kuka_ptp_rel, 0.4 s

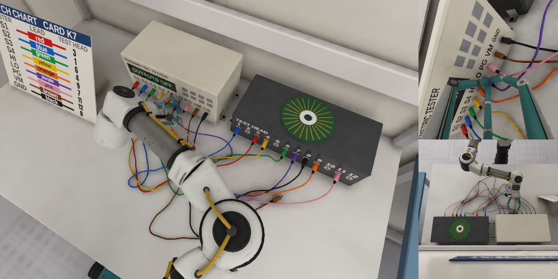R joints 102 19 -93 94 -136 78 88, 743 35 58, 77 -2 -63, -63 11 -77, 5, tips 0 -4 196, 11 4 199, -10 4 199. Torso joints 252. Base. Camera 386 -288 724, 40 21 -89, 47 -88 0

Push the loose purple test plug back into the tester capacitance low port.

PTP_REL {A1 0.11, A2 -0.20, A3 -0.23, A4 -1.23, A5 0.28, A6 -0.88, A7 -0.60}
GRIP(14.5)
SET_thumb({thumb_x 0.0, thumb_y 1.0, thumb_z -1.0})
SET_index({index_x -3.1, index_y 0.0, index_z -1.0})
SET_middle({middle_x 1.2, middle_y -0.1, middle_z -0.2})
